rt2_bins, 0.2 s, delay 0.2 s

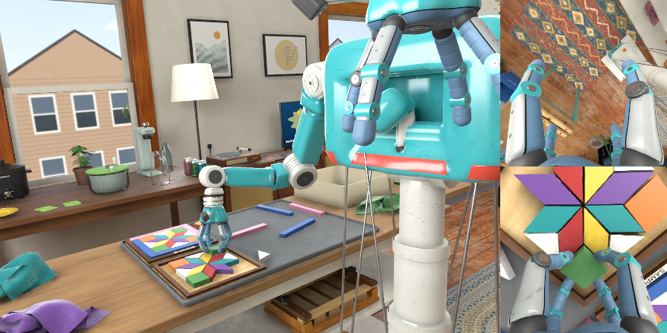R 258 -485 39, 12 13 -98, -4 -99 -13, 42, tips 0 -28 123, 28 0 123, 0 28 123, -27 0 123. L 497 292 448, 0 1 -100, -1 -100 -1, 126, tips 0 73 123, 73 0 123, 0 -73 123, -73 0 123. Base. Camera 804 466 479, -58 -79 -18, -80 60 -7

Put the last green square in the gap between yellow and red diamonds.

0 128 128 127 128 128 128 172 128 122 130 137 128 130 128 137 130 118 128 130 128 128 128 128 128 128 0 128 128 128 128 128 128 128 128 128 128 128 128 128 128 128
